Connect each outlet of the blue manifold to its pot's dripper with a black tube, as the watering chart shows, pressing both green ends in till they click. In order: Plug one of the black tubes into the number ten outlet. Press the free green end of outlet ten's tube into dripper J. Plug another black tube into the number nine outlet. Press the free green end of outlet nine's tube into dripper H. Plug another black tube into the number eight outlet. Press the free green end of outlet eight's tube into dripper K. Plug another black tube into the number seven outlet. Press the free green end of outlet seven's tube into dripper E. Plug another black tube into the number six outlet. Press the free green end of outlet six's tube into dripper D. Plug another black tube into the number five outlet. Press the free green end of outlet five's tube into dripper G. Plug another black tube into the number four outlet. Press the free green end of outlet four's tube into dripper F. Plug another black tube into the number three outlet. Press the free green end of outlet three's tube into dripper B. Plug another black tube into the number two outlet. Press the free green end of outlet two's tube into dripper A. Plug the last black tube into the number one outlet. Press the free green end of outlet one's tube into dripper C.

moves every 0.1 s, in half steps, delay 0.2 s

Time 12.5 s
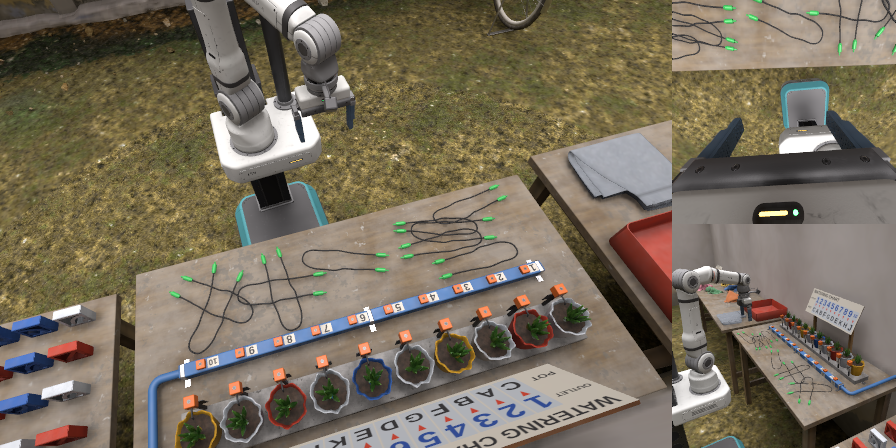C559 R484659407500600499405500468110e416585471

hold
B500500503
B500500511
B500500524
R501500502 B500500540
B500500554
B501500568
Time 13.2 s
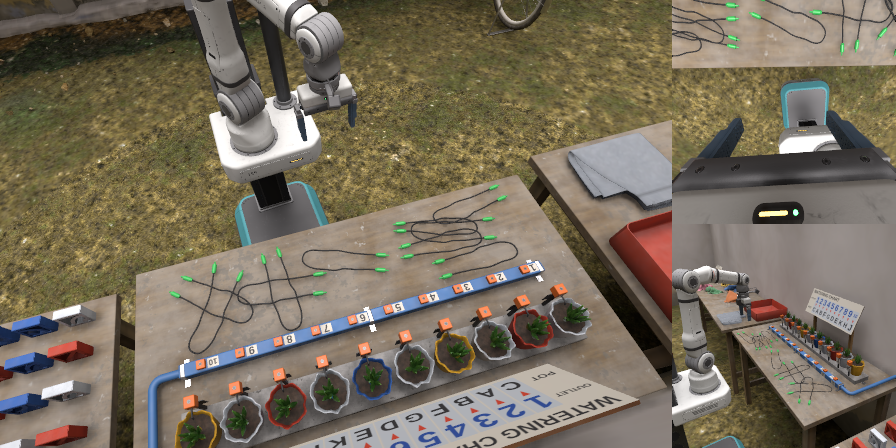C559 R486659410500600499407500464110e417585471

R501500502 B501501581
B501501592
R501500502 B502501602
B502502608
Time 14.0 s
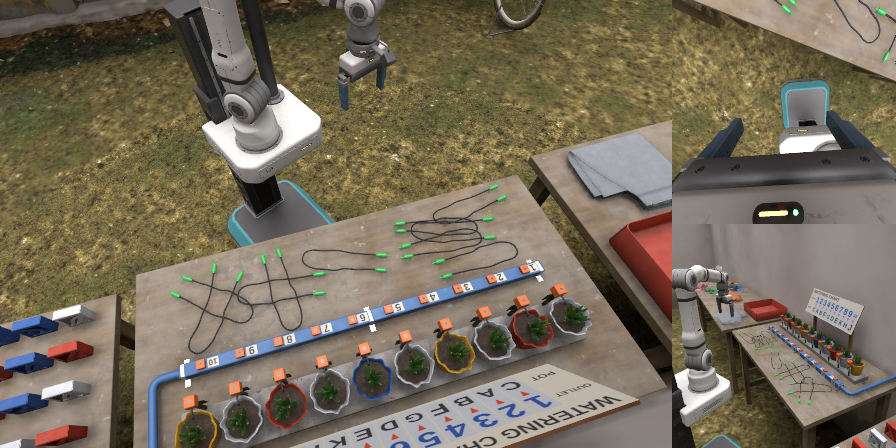C559 R509659444500600499427500431110e421585474

B500504602
B499503594
R493496499 B501506582
B500506567
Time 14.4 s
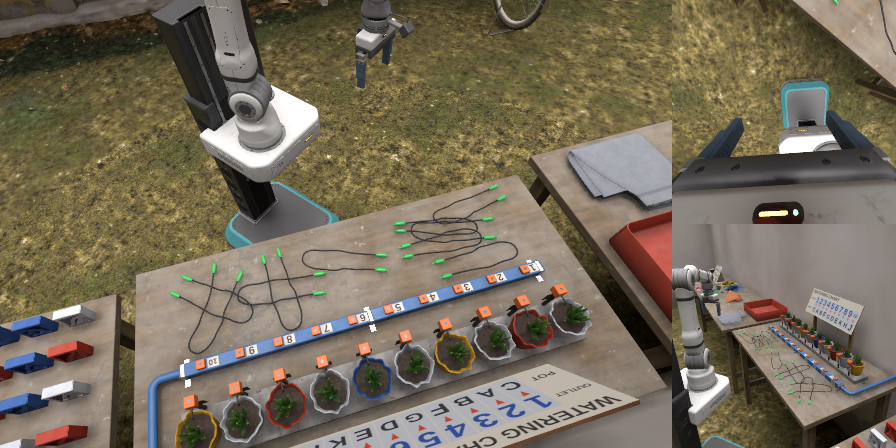C559 R516658470501600500447500415110e423585477

R503502496 B497503554
B499505543
R504502500500502500500 B500506528
R506504499 B502505516
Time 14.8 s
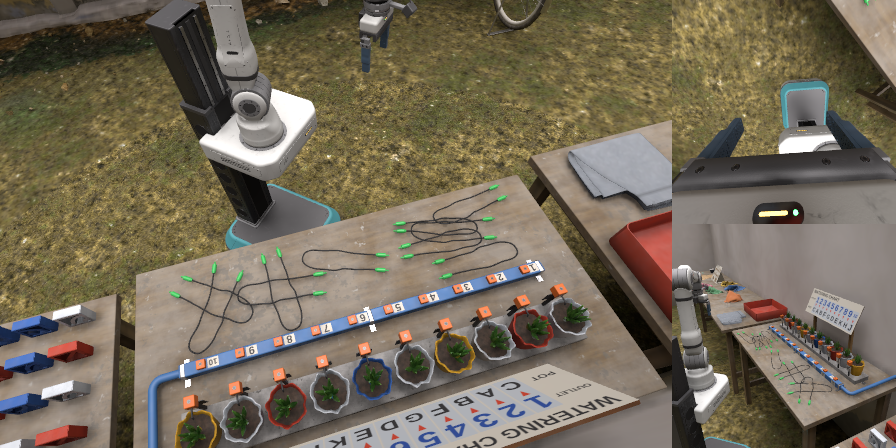C559 R517658481501600500456500410110e425585479

B509505510
R499500498 B518505504
R506504499 B527504495
B534502488
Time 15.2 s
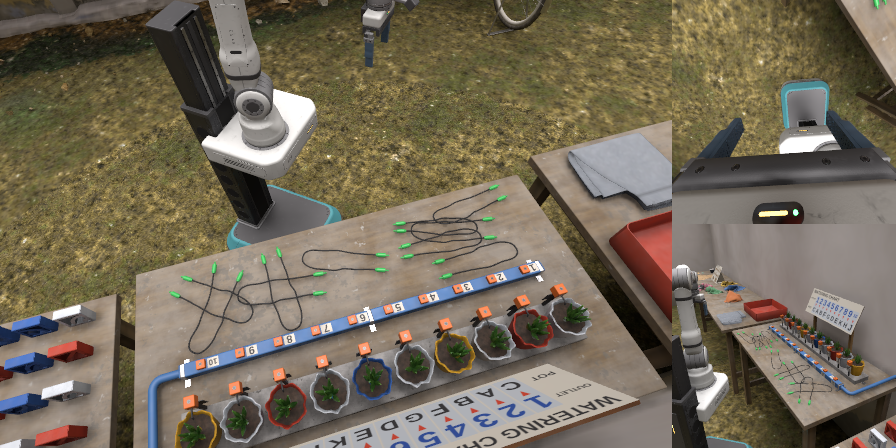C559 R522659485501600499460500408110e429585478

B541502486
B545501485
B547501485
B548500485
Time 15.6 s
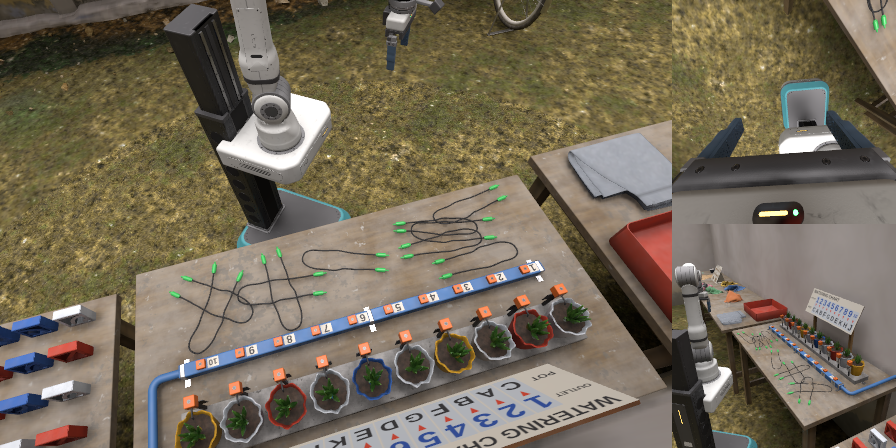C559 R538659478501600500460500408110e445585471

B547500485
B544499485
B539499485
B532498485
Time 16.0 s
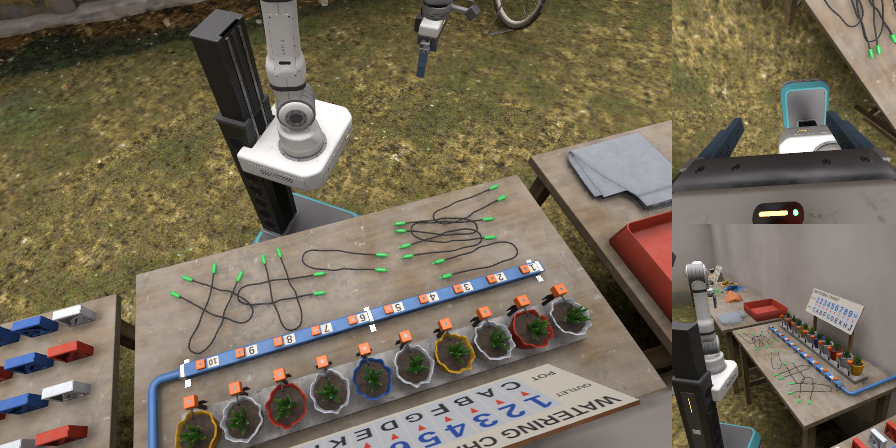C559 R558659469501600500460500408110e463585463

B523498485
B514498486
B506498486
B501497481
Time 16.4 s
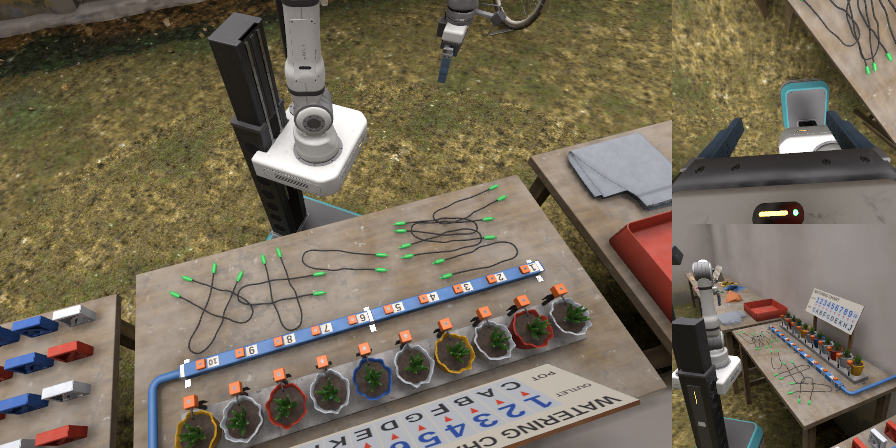C559 R566659465501600500459500409110e473585459

B500497470
R501500497 B500497456
B500497440
B499497425
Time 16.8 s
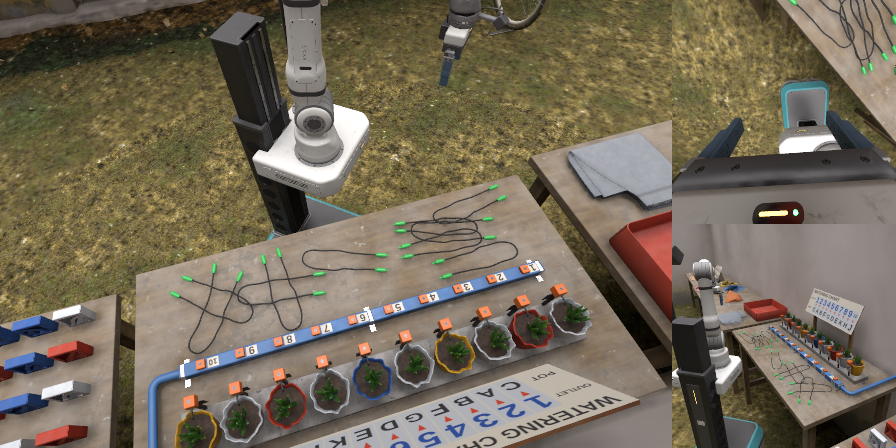C559 R566659459501600500454500411110e473585458

R499500498 B499496411
B500496400
B500496393
B499497391
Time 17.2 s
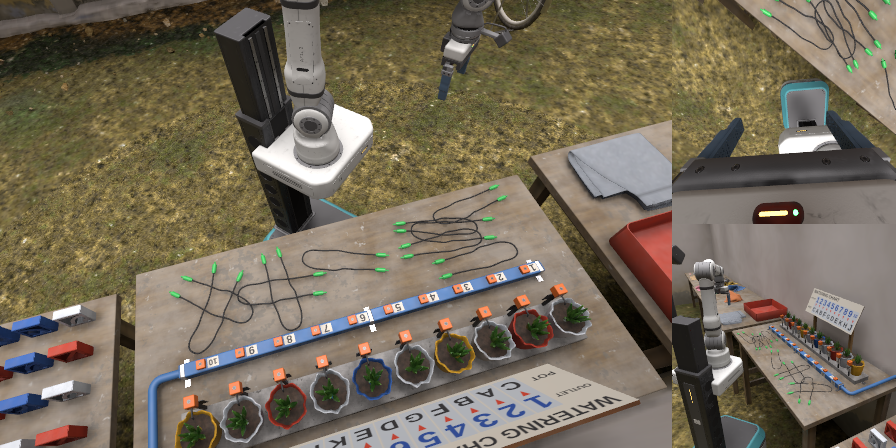C559 R563659438501600500439500421110e472585456

B501495394
B502494404
B500496415
B499495431
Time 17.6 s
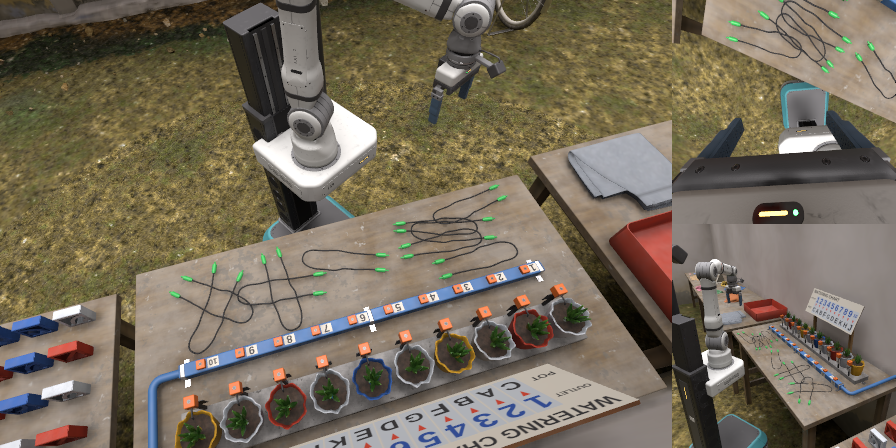C559 R557659418501600500425500434110e470585453

B499493450
R500500496 B498494464
hold
R502500504
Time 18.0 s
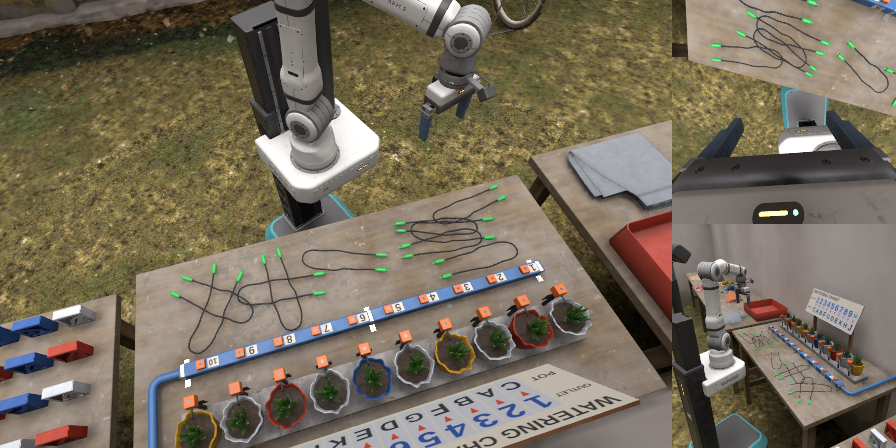C559 R552659408501600499418500443110e470585451

hold
hold
hold
hold
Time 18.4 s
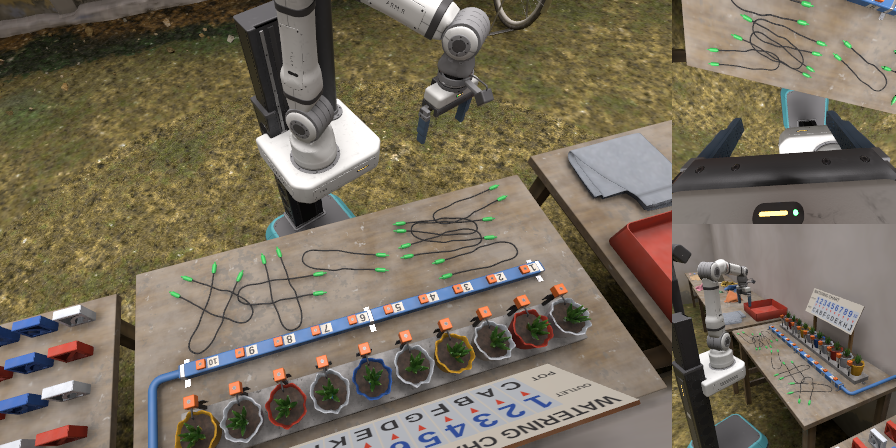C559 R552659407500600499417500444110e470585451

hold
hold
hold
B500500500
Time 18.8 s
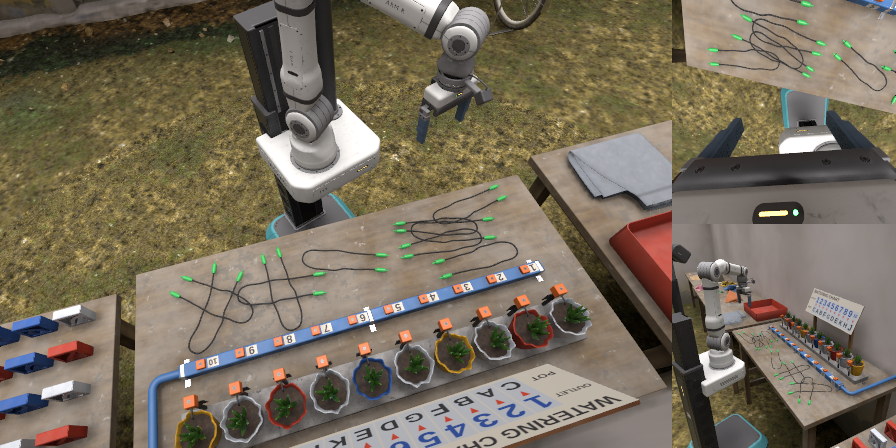C559 R551659407500600499417500444110e470585451

R500508500e500508500
R501524497e500524500
R499538503e500538500
R499548503e500542500
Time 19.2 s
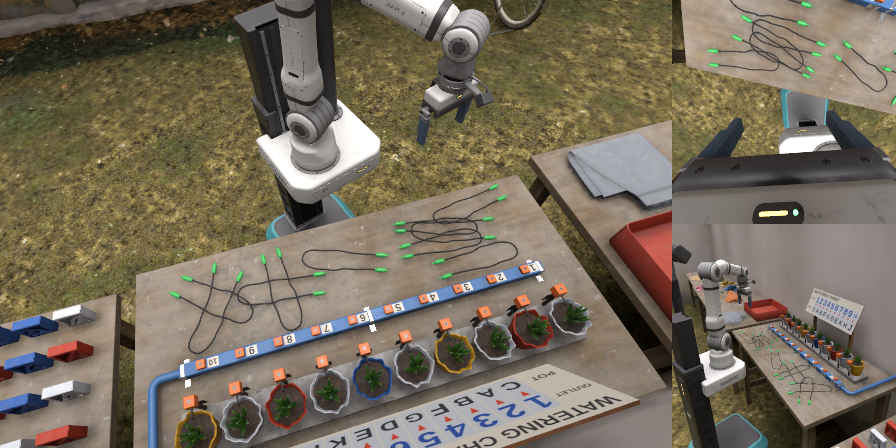C559 R552661406500600499417500444110e470587451

R502550499e502542499
R499546498e502542499
R498542501e500542500
R500538500e498542501
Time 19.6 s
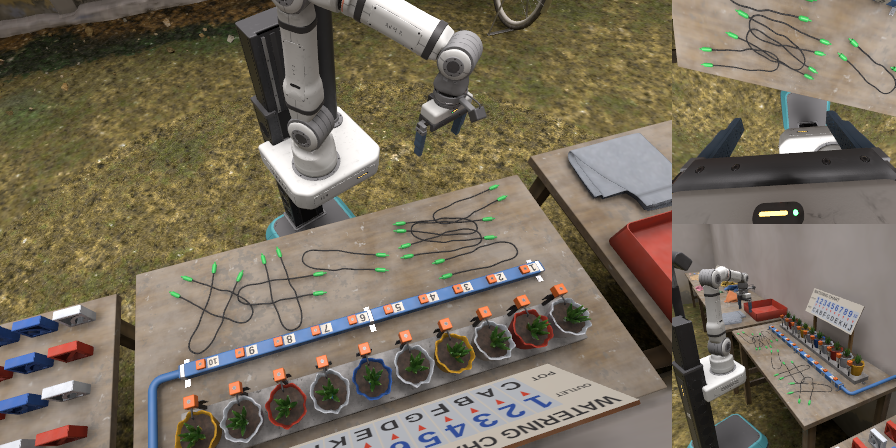C559 R551673407500600499417500444110e470597451

R500530500e498542501
R500516500e498528501
hold
hold
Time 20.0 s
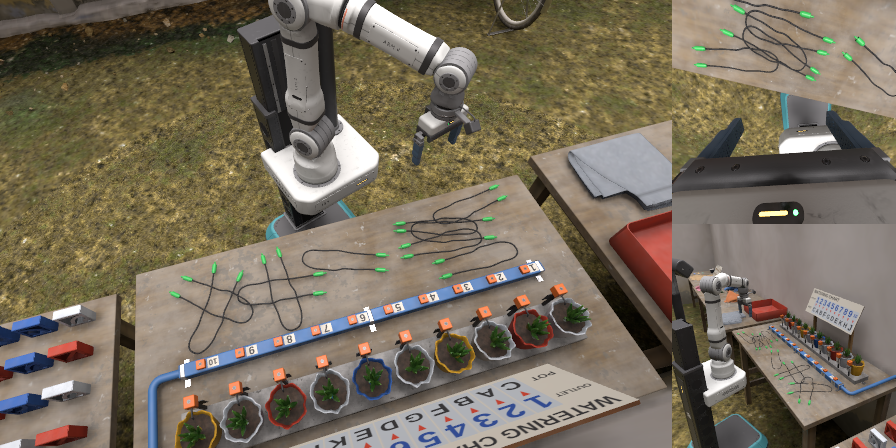C559 R551679407500600499417500444110e470605451

R500500500
hold
R497500499500500500460
R480500492500502500460
R457500482503502501460
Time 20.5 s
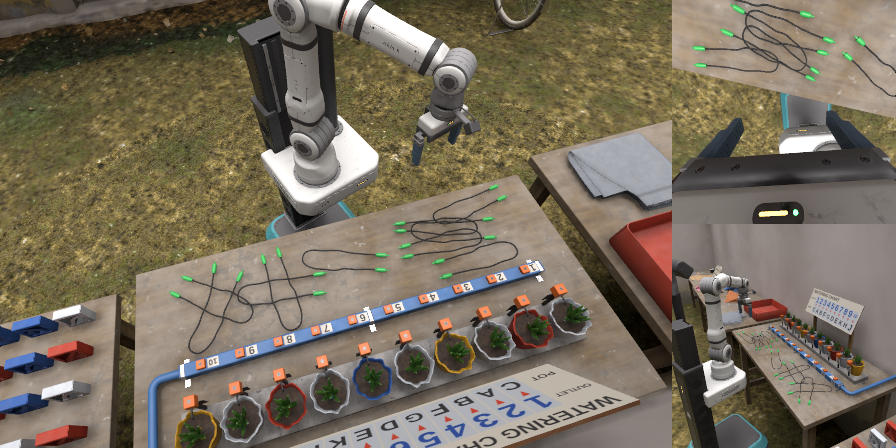C559 R551678407500600499417500444110e470605451

R430502473506506503460
R409502464507512505460
R398504460510514506460
R398504460513516507460
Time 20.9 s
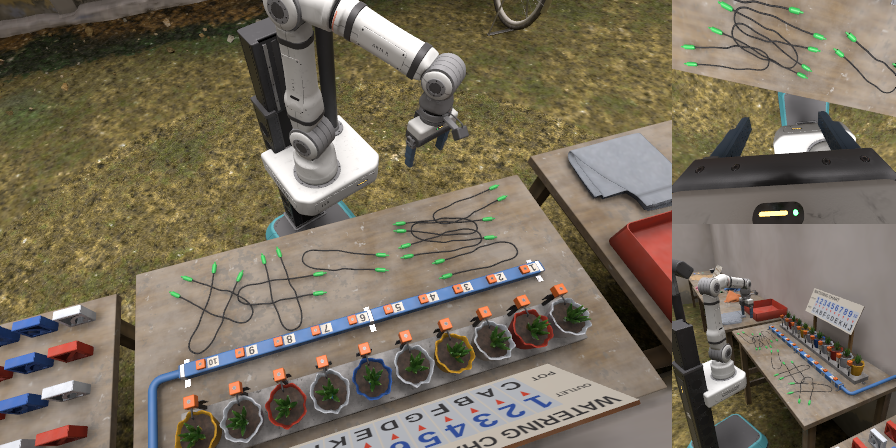C559 R540679402499600503415500447080e464605455

R398506460514518509460
R397508459514518509467
R397510459514516509500
R400510460514516509500
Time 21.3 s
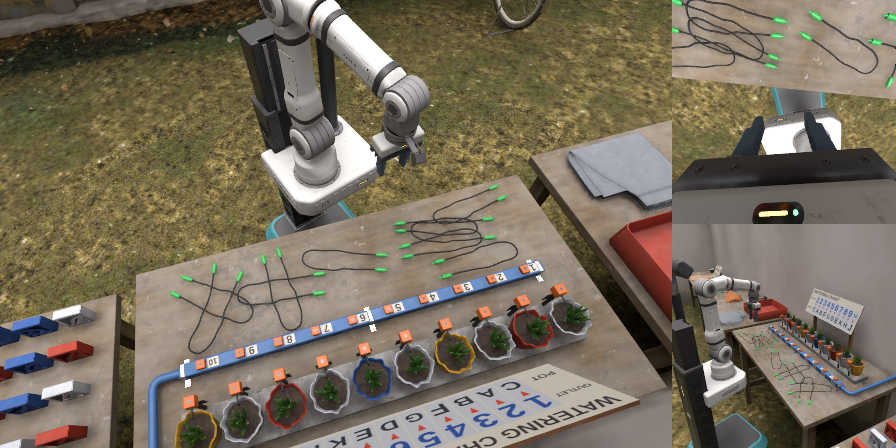C559 R515680392495599514408501460039e464605458

R400512460514518506500
R400514460514518506500
R400516460514518506500
R400518460514518506500
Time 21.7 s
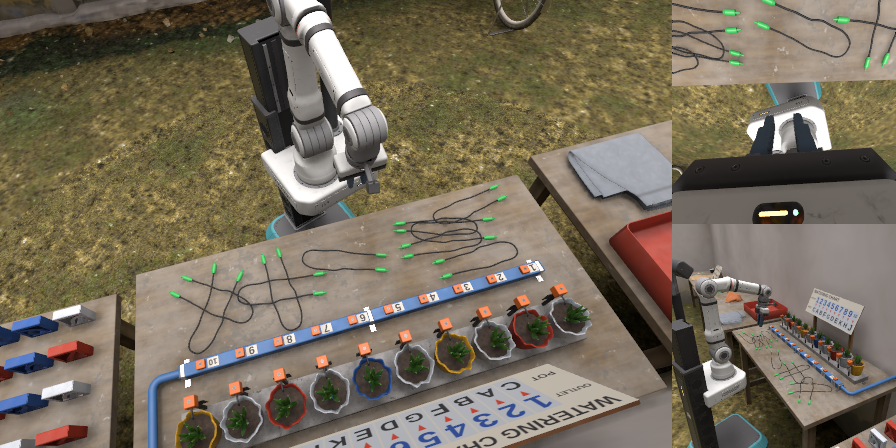C559 R495682384494597524404501471024e467605454

R400520460514516506500
R402522459516516505500
R402524459515518503500
R402528459515518503500
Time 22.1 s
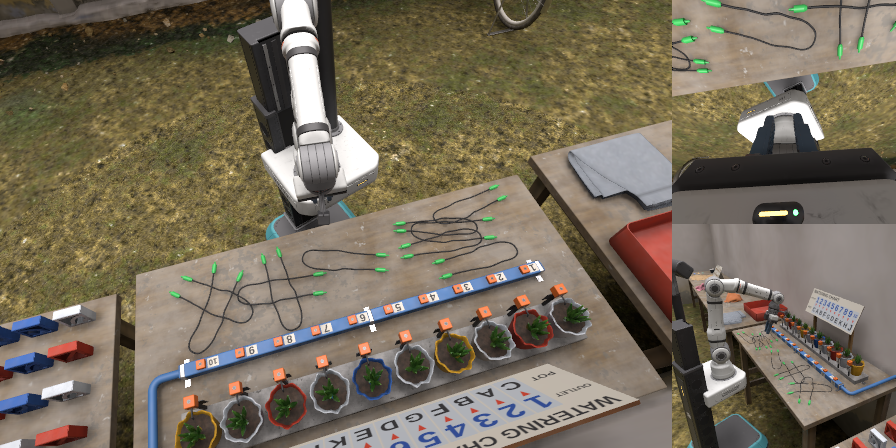C559 R471687374495593538401501486024e469605441

R405532461515516503500
R405536461515516503500
R405540461514516502500
R408544462514516502500
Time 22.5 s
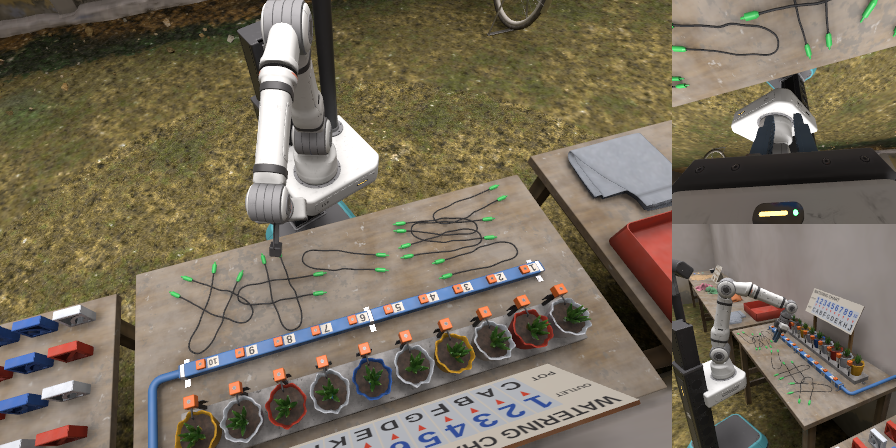C559 R453693366499588547400501497024e463609423

R414550464516518501500
R416558465515518499500
R422568466515516499500
R431574471515516499500
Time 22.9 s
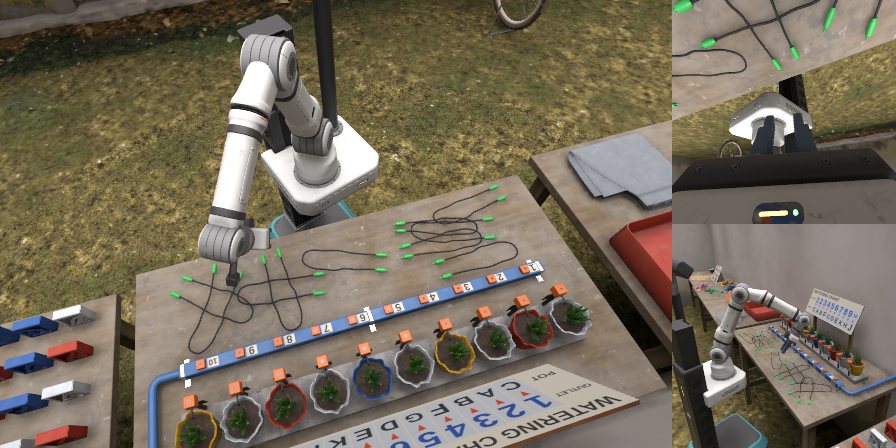C559 R431705357508581558401501513024e452618405

R442584476515516499500
R454592481514516497500
R471584488512514498500
R487566496509512500500
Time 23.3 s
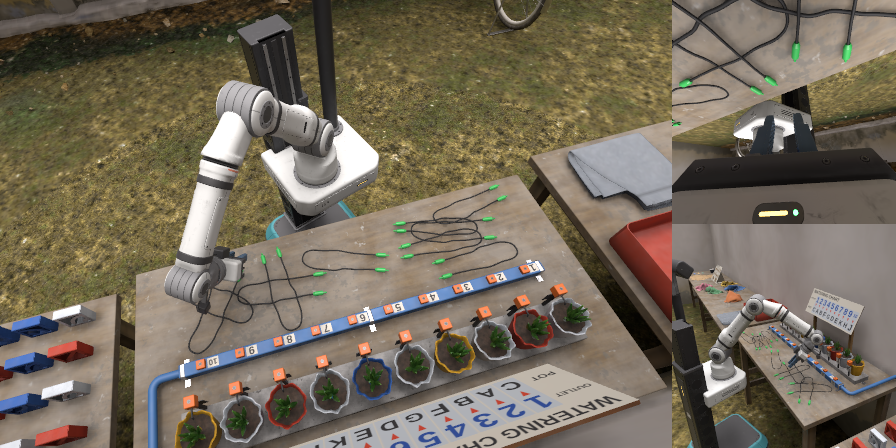C559 R419720352516575565403501524024e440633388

R497538499
R500514500500502500500
R500502500
hold
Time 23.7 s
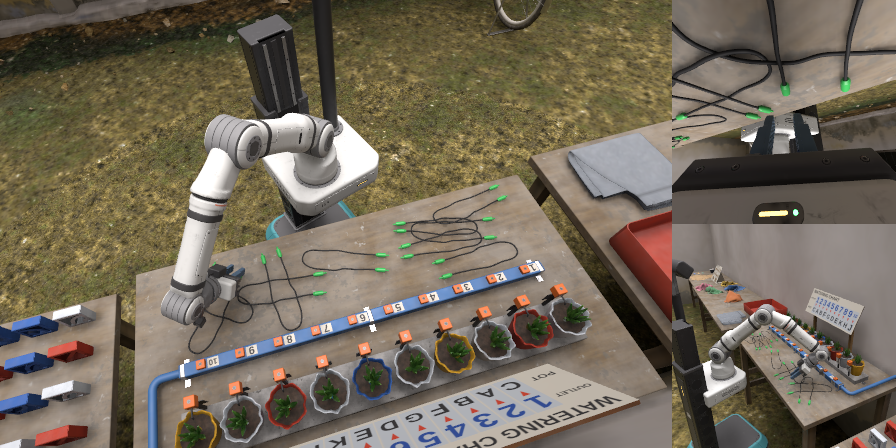C559 R416732351521571567405500530024e436640383

R498502501
R496522500500496500500
R490546498500490500500
R492546497
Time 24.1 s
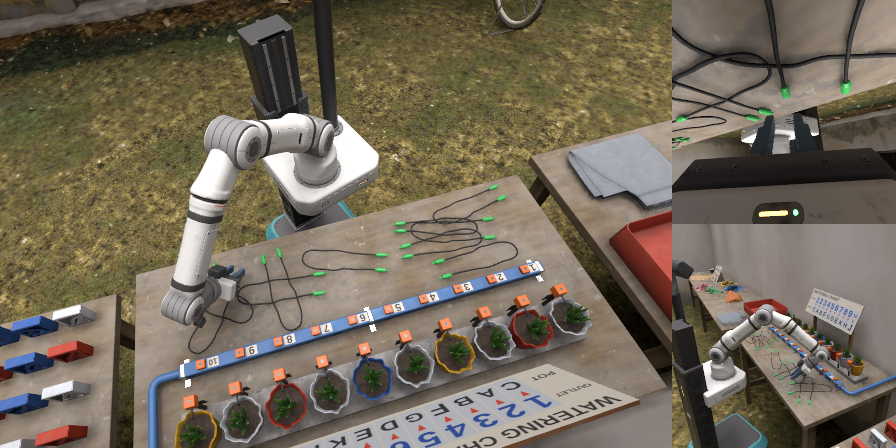C559 R416734351521571567404500529024e435641383

R497532499500496500500
R501518502
R500510500
R500504500
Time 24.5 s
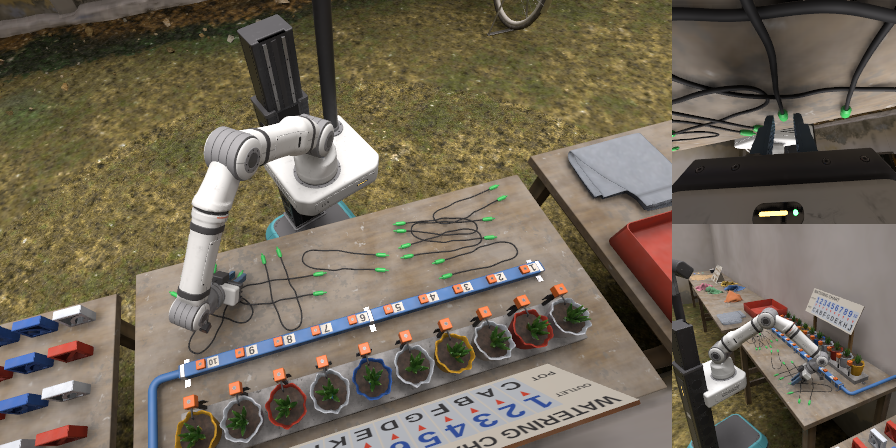C559 R415742351518571569403500526024e435645379

hold
hold
R500500500500500500476
hold
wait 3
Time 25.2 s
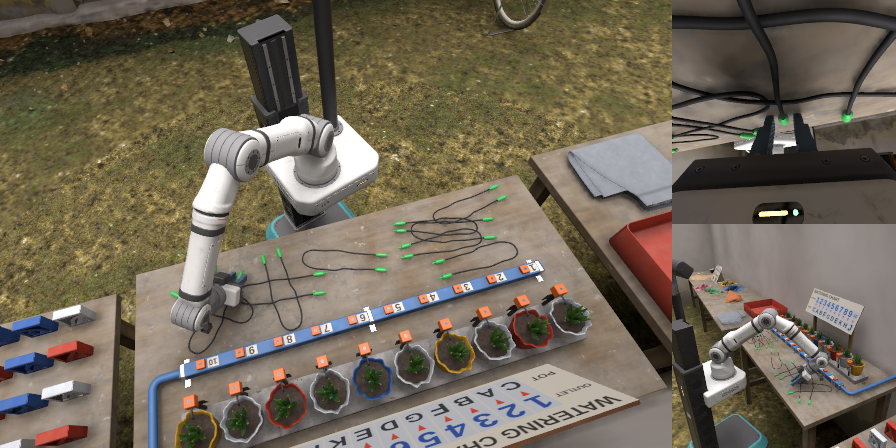C559 R415743351518571568403500526024e434645379

hold
hold
hold
R500498500
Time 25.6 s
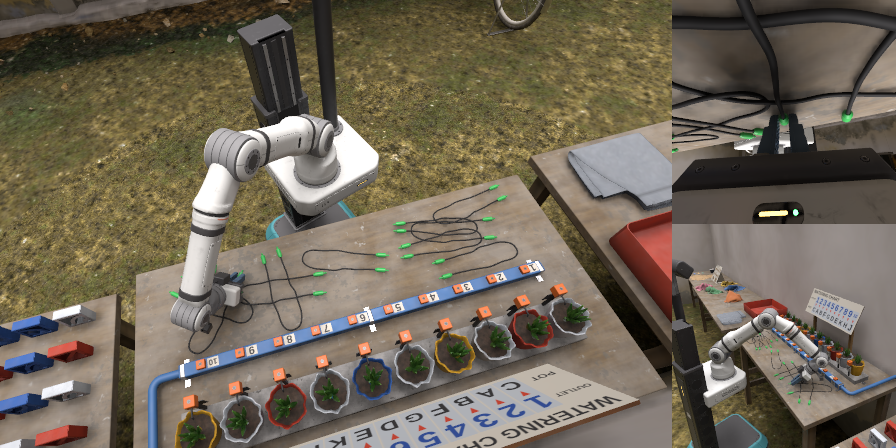C559 R415743351518571568403500526011e434645379

R500474500498500501500
R500444500496498500500
R496412497486492503500
R489390492474486507500
R484378486465480507500
